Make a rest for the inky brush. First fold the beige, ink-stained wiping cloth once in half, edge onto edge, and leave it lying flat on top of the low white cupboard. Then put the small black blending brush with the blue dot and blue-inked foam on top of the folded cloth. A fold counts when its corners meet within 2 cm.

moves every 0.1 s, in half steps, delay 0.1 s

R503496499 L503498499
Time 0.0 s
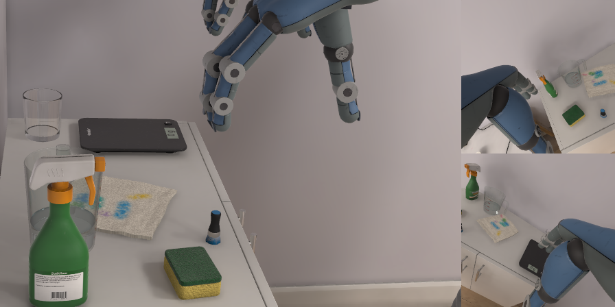C524 R526594626500600500402500479153t526483696i537667699m507668700r478668694e617493722 L527585486500600500598500521154t526517696i537333698m507332700r478331694e656467507

Li499500500m500503500
Li496500500m500531498r500517502
Li493500499m501570477r500566490
Li491500499m503587440r502594454
Lm503564432r504582417
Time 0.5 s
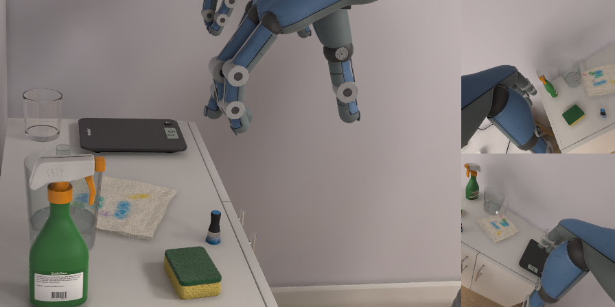C524 R526594626500600500402500479153t526483696i537667699m507668700r478668694e617493722 L527585486500600500598500521132t526517696i532334698m508384688r478375692e656467507

L503496497m503528450r504539425
hold
Lm500502490r500500488
Lm500500493r500500497
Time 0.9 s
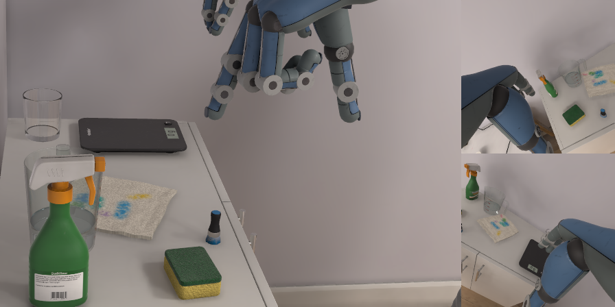C524 R526594626500600500402500479153t526483696i537667699m507668700r478668694e617493722 L528585486500600500598500521110t527518696i527333697m511430626r482435609e656467507

hold
hold
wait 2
Ri498500500m500490500r500498500
Ri495500500m500459492r500469500
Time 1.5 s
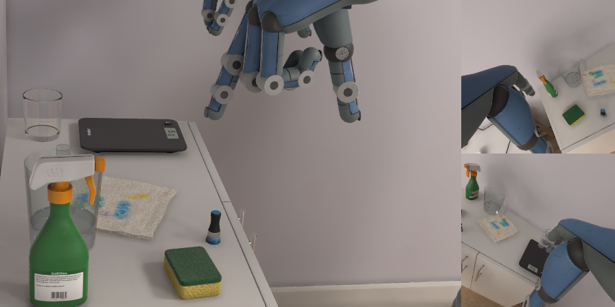C524 R526594626500600500402500479153t526483696i537667698m507666700r478668694e617493722 L527585486500600500598500520110t526518696i527333697m511430620r482436607e656467507

Ri492500499m501420463r501419478
Ri492500499m503417429r503402432
Rm504447437r503433417
Rr503476437
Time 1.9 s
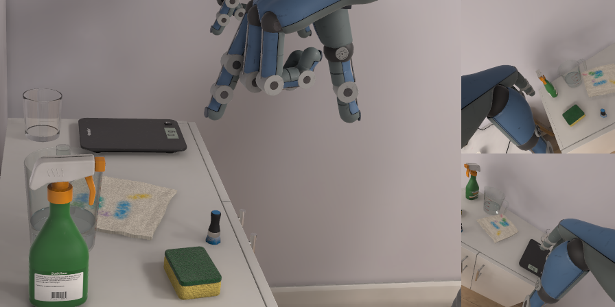C524 R526594626500600500402500480110t526482696i528663699m510574636r480566633e617493722 L527585486500600500598500520110t526518696i527333697m511430620r482436607e656467507

Rm501496489r501501478
Rm500499491r501500493
hold
hold
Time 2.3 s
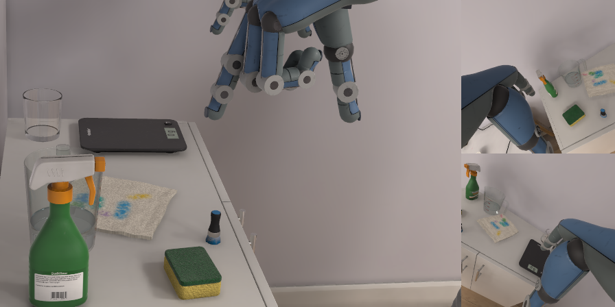C524 R526594626500600500402500479108t526482696i527663699m511570622r482566609e617493722 L527585486500600500598500520110t526518696i527333697m511430620r482436607e656467507

hold
hold
R490506482t500504501i499494501 Lt500496501i500512502
R475516464t500511502i499487501 Lt500489502i500519502
R453534439496508500500 Li500518501
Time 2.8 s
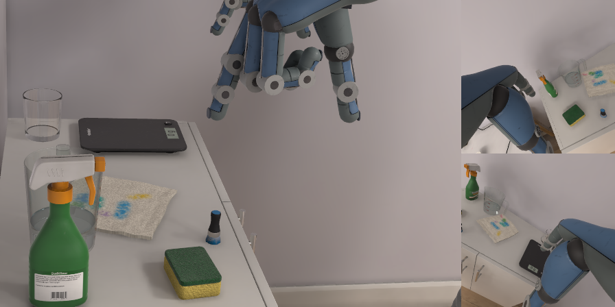C524 R526594625500600500402500479103t527485697i527657700m510570620r482565607e617493722 L528585486500600500598500521105t527515697i527340699m511430620r482436607e656467507

R438546423491516500500t500514501e420506406 Lt500486500i500513500
R430556413489520499500t500511500i500493499e411516396 Lt500489500i500513500
R425560409488520501500t500510500i500490500e410526393 Lt500490499i500514500
R423562408488518501500t500510500i500489500 Lt500488500i500513500
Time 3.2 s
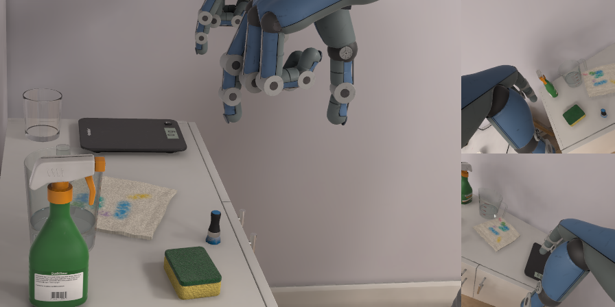C524 R515603612502600496401502488081t527501698i526646700m510570620r482565607e606493708 L527585486500600500598500521078t527499698i527360700m511430620r482436607e656467507

R422564407488518503500t500510500i500489500 Lt500488500i500513500
R422564407488518503500t500510500i500490500 Lt500487500i500513500
R422564405488518503500t500509500i500489500e423558390 Lt500489500i500512500
R422564407488518503500t500509500i500489500e426566392 Lt500489500i500511500
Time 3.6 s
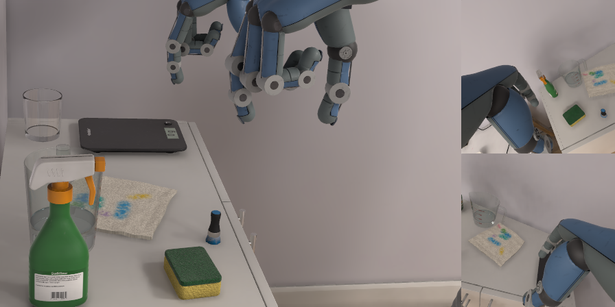C524 R501614596503599490400503498063t527512698i526632700m510570620r482565607e592498690 L527585486500600500598500521056t527485698i527377700m511430620r482436607e656467507

R422564407487518505500t500509500i500488500e432574394 Lt500489500i500510500
R422564407487518505500t499509500i500488500e437578392 Lt500490500i500504500
R423564408489516506500t500509500i501487500e442586392 Lt500490500i500504500
R427568414489516506500t500510500i500494500 Lt500489500
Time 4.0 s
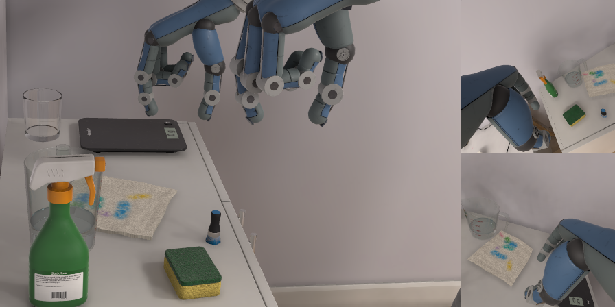C524 R488626580503599484400504508045t526523698i527618700m510570619r482565607e581508673 L528585485500600500598500521038t527472698i527386700m511430620r482436607e656467507

R435572422489516506500t500510500i500494500 Lt500498500i500503500r500500499
R449576439t500511500 Lt500491498i501512498m500500496r500500496
R465574457t500502499i500494499r500500499 Lt500498500i500501500m500500499r500500499
R481564478t500509498i501489498m500500496r500500496 Lt500490499i500506499m500500498r500500498
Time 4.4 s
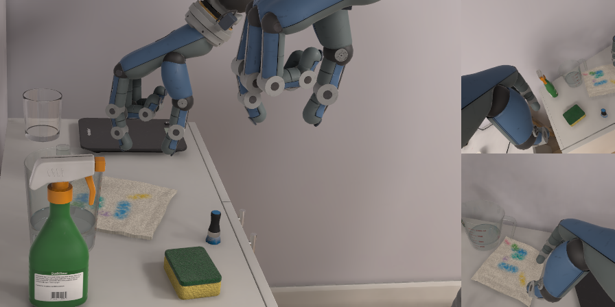C524 R477638567502598480401505515030t527535698i527612700m510570619r482565607e574522657 L527585485500600500598500521026t527463697i528393699m511430618r482435605e656466507

R493550492t500503500i500499500m500500501r499500500e483550475 Lt500500501i499495501m500500503r500500502
R498528499m500500501r500500501 L503496503t500499500i500501500m500500501r500500501
Ri499505501r500500502 Lt500502501i500496501m500500502r500500502
Li500498500
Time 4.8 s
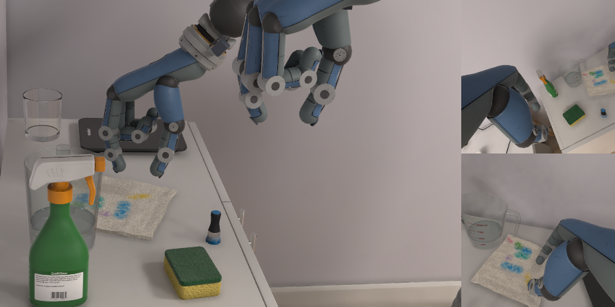C524 R475647565500598479401503516025t526539698i528610700m511570619r482565606e571528652 L528585485500600500598500521024t527461698i528392700m511430619r482436606e656466507

hold
R501496503500500500500 Li499499500
hold
hold
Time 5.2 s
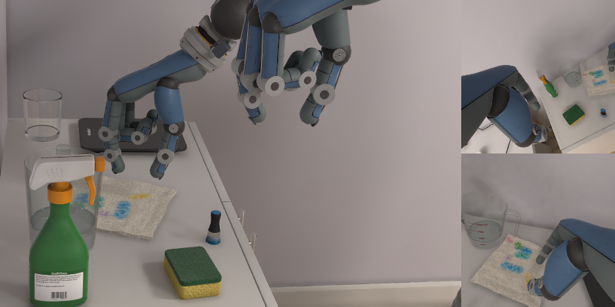C524 R475647565499598479401503516025t526539698i528610700m511570619r482565606e571528652 L528585485500600500598500521025t527461698i528389700m511430620r482436606e656466507

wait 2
L504496502
R505494502 L505494502
R505492504
Ri500501500
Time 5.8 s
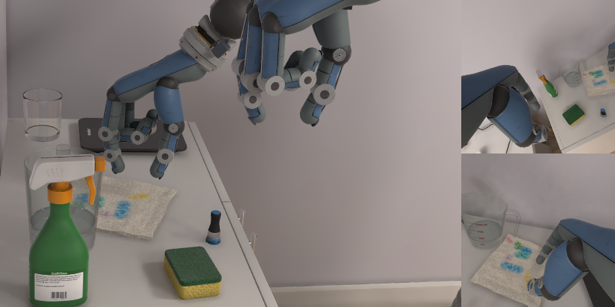C524 R475647565500598479401503516025t526539698i528610700m511570619r482565606e571528652 L528585486500600500598500520026t527461698i527389700m511430620r482436606e656466507

L503494503
hold
hold
hold
R504514502
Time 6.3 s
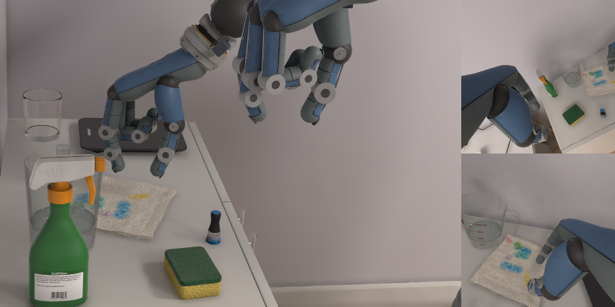C524 R475647566500598479401503516026t526539698i528611700m511570619r482565606e571528652 L528585486500600500598500520026t527461698i527389700m511430620r482436606e657466507

R504530502
R502546501
R502548501
R502540501
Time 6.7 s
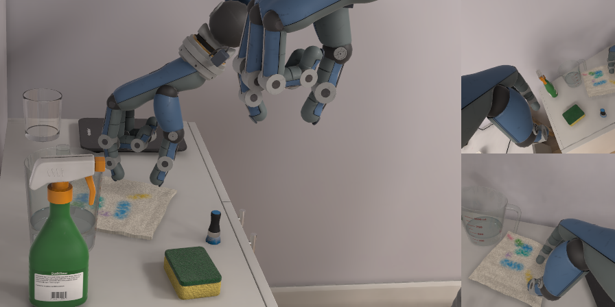C524 R475652566500598479401503516026t526539698i528611700m511570619r482565606e571530651 L528585486500600500598500521026t527461698i527389700m511430620r482436606e657466507

R504530502
R503514503
R503504503
Ri499500500
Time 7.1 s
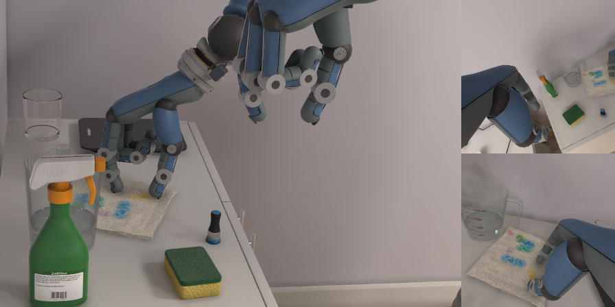C524 R475657566500598479401503516026t526539698i528611700m511570619r482565606e570533649 L528585486500600500598500520026t527461698i527389700m511430620r482436606e657466507

hold
hold
R502500501
hold
R504502502
R504504502
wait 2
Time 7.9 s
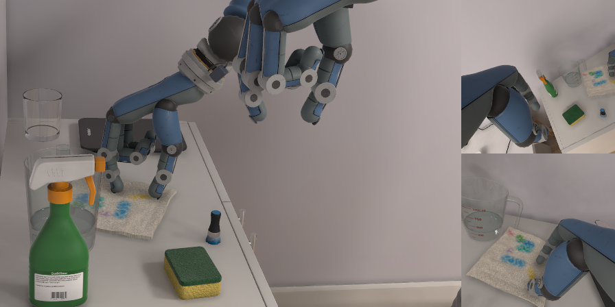C524 R475657566499598479401503516025t526539698i527610700m511570619r482565606e570533649 L528585486500600500598500520026t527461698i527389700m511430620r482436606e657466507

Ri499501500
Rt500500499
hold
Ri499502500
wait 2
R516502518 L493506521
R528502535t500501500i500499500 L483518543
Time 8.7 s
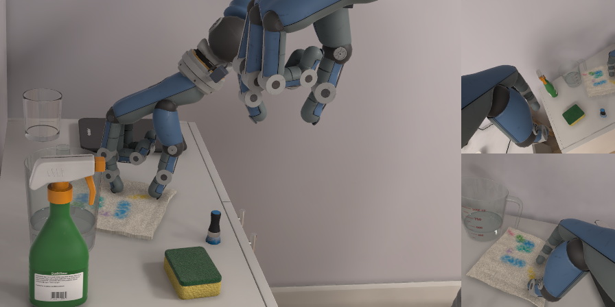C524 R475657566499598479401502516025t527539697i527610700m511570620r482565606e570533649 L528585486500600500598500521026t527461698i527389700m511430620r482436606e656466507

R537502554t500504499i500495499m500500496r500500496 L470536570503506499500
R542502563t500505499i501494499m500499495r500500495 L463550591506512501500
R545502565m500499495r500500495e502486549 L457560604508518502500
R546502563t500502500m500500495r500500495 L455566607508518502500
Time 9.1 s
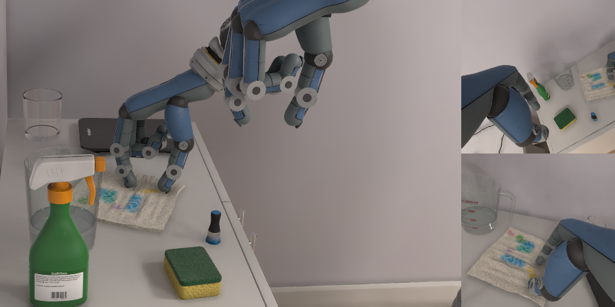C524 R481658575498598479401502516018t527543697i528605699m511569615r482565602e571527656 L522593500501600503599499515026t527461698i527389700m511430620r482436606e649470510

R545500565t500500501i500501501m500500495r500500495 L454568611509516500500
R543500564t499498501i499502501m500500495r500501495 L454568611509516500500
R540500558m500501496r500502498 L448570608510516502500
R535498549t500499500m500501500r500501501 L442570603510516502500
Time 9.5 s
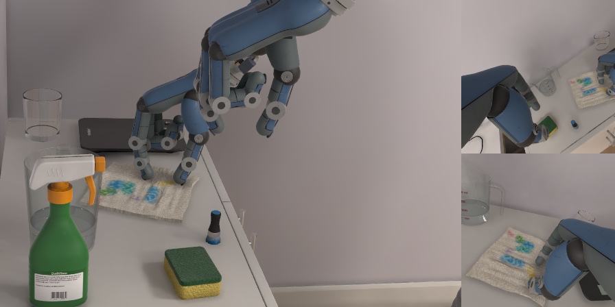C524 R487657585498598478401501516019t527542697i528606700m511570609r482566596e573523666 L514605518503600507600497505026t527461698i527389700m511430620r482436606e637478511

R524482533m500501503r500500503 L432572596510514502500
R511460520m500500505r500499504 L423570590510514502500
R492446518499500497500m500500505r500499504 L418572583509512504500
R476444524496498498500t500497501i500504500r500499508 L413570579509512504500
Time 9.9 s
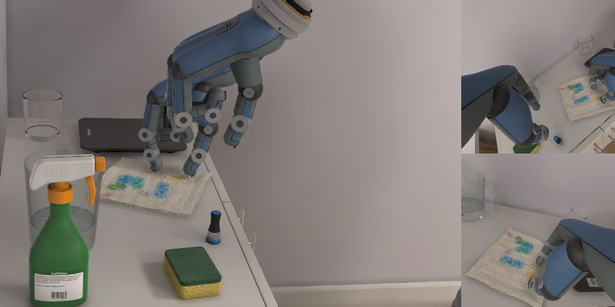C524 R489653590499598478401502516020t527542697i528607700m511570613r482565600e575518671 L501618534505599511600495496026t527461698i527389700m511430620r482436606e623491512

R469456530m500500504r500499506 L410570577509514504500
R470472528496498498500m500500504e496516527 L410572576509514504500
R480486519i499501500e493520516 L417576572508512506500
Rm500500503 L430580567508510506500
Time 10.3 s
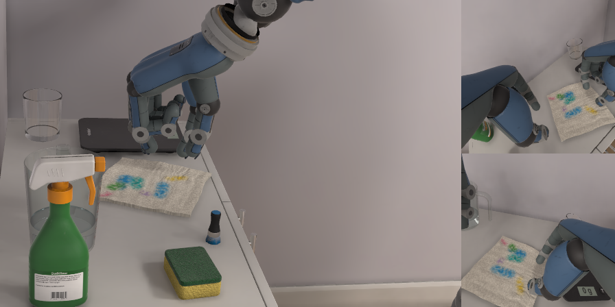C524 R485648594500597476401503515025t527539698i528611700m511570617r482564606e577517675 L488629546507599514599494489026t527461698i527389700m511430620r482435606e612505513

L451576559
R503496497499500502500 L469570548
R505496498 L488560536
L496546527
